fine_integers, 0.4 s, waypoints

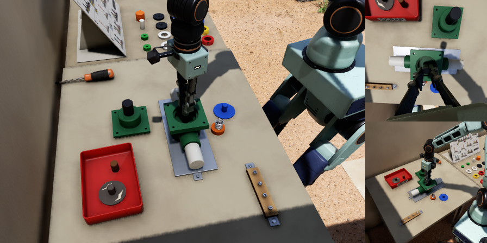R 470 -37 125, 0 1 -100, 11 -99 -1, 19. Base. Camera 726 516 717, -27 -62 -74, -92 40 1
47000,-3696,12500,-31302,-1737,-64,1898,0,0,0

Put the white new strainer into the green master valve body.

47002,-3650,9266,-31286,-1925,-56,1526,-5,6,0
